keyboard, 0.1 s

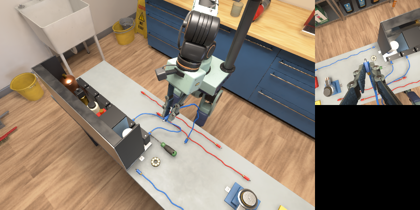R 30 513 322, -24 94 -24, -69 0 72, 13. Base. Camera 976, -2 82 57, 100 2 0

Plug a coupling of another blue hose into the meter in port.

> a11 f16 w14 e3 x13
